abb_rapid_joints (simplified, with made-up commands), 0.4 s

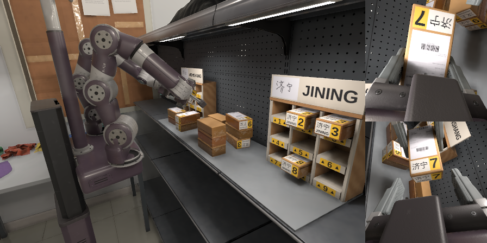R joints 32 -16 21 129 -96 -71 -16, 392 -149 246, 64 71 -29, 50 -10 86, 91. L joints -20 -15 27 117 -65 -28 -22, 439 -51 230, 61 -68 -42, -49 9 -86, 73. Torso joints 802. Base. Camera -146 -903 423, 53 79 -31, 82 -57 -6
T_ROB_R: MoveAbsJ [32.0,-16.3,21.2,129.1,-95.7,-71.0,-15.9], v10, fine, tool0;
T_ROB_R: g_MoveTo 91.4;
T_ROB_L: MoveAbsJ [-20.0,-14.7,27.4,117.1,-65.4,-27.9,-21.7], v10, fine, tool0;
T_ROB_L: g_MoveTo 73.1;
Set_torso [801.6];
Set_base [0.0,0.0,0.0];

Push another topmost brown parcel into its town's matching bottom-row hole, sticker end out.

T_ROB_R: MoveAbsJ [23.0,-11.6,19.0,129.9,-88.0,-64.6,-19.1], v100, fine, tool0;
T_ROB_R: g_MoveTo 91.2;
T_ROB_L: MoveAbsJ [-20.0,-17.1,31.3,114.7,-66.8,-27.6,-20.0], v40, fine, tool0;
T_ROB_L: g_MoveTo 70.0;
Set_base [0.0,0.1,0.0];
